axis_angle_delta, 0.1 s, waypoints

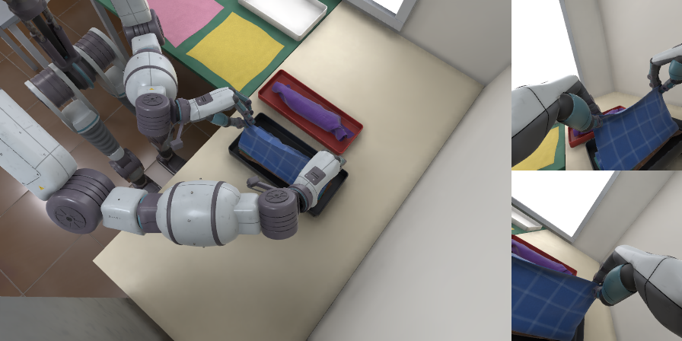R 729 195 176, 10 42 -90, 10 90 43, 0, tips 19 52 151, 29 66 153, 6 67 153. L 474 179 179, 51 38 -77, -17 -83 -53, 0, tips 20 -49 154, 28 -65 155, 6 -61 154. Base. Camera 784 -166 1047, -21 27 -94, 78 63 0

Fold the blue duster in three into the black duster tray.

right position: 0.0 1.3 -1.4; rotation: -0.81 0.10 -0.58 1.5; thumb: 0.4 1.2 -0.4; index: 0.0 -0.8 -0.3; middle: 0.0 -0.2 -0.1
left position: 0.0 1.3 -1.3; rotation: -0.10 0.02 -0.99 1.0; thumb: 0.3 -2.3 -0.8; index: 0.1 1.7 -0.6; middle: 0.1 0.6 -0.3
base: 0.0 0.0 0.0
